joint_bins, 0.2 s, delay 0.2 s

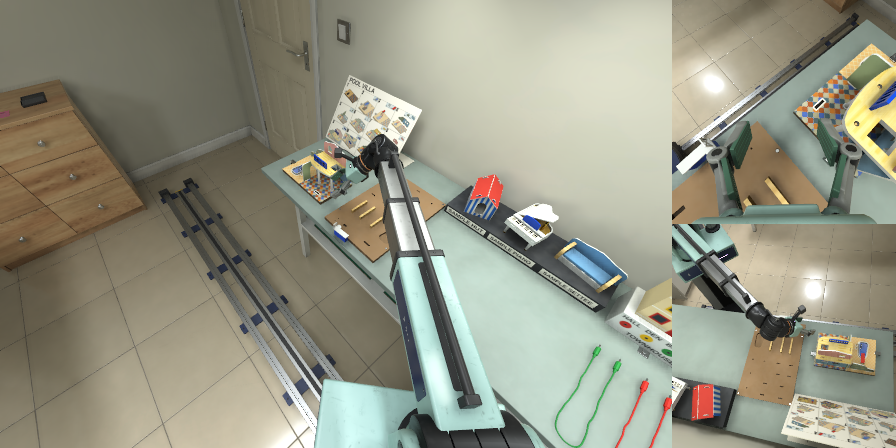R joints -10 89 140 140 -137 84 -92, 772 282 109, -3 68 -73, 99 12 7, 76. Torso joints 618. Base. Camera 31 180 789, 64 8 -77, 13 -99 0

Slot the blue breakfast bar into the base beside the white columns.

127 127 128 128 120 145 108 201 128 128 128 128
